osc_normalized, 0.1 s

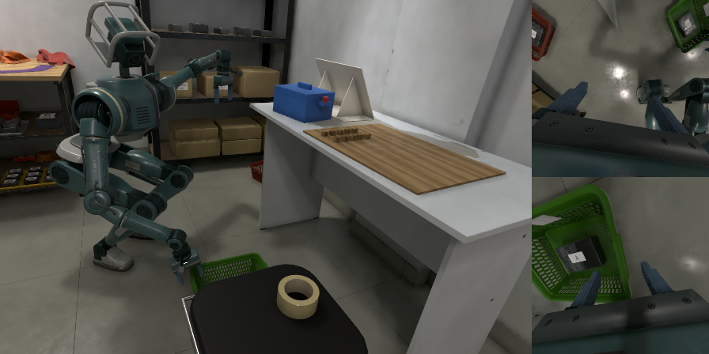R 412 -286 170, 19 14 -97, -80 -55 -23, 70. L 336 348 760, 1 0 -100, -26 -97 0, 110. Base. Camera 837 -1224 1119, -14 89 -43, 98 19 7

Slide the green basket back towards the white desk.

[-0.057, -0.015, 0.114, 0.000, 0.000, 0.000, -0.28, 0.000, 0.000, 0.000, 0.000, 0.000, 0.000, -1.00, 0.000, 0.000, 0.000]
